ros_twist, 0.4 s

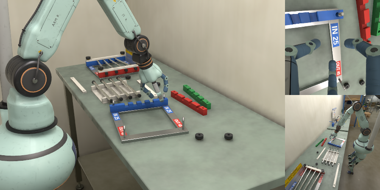R 498 79 91, 39 7 -92, 65 -72 22, 54, tips 0 -35 147, 30 17 147, -31 18 147. Base. Camera -112 -1125 623, 38 85 -37, 91 -42 -4

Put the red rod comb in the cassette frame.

twist: {linear: {x: 0.100, y: 0.015, z: -0.001}, angular: {x: -0.45, y: 0.20, z: 1.10}}
gripper: {position: 0.055}
thumb: {thumb_x: 0.000, thumb_y: 0.000, thumb_z: 0.000}
index: {index_x: 0.000, index_y: 0.000, index_z: 0.000}
middle: {middle_x: 0.000, middle_y: 0.000, middle_z: 0.000}
cmd_vel: {linear: {x: 0.001, y: -0.001}, angular: {z: 0.000}}
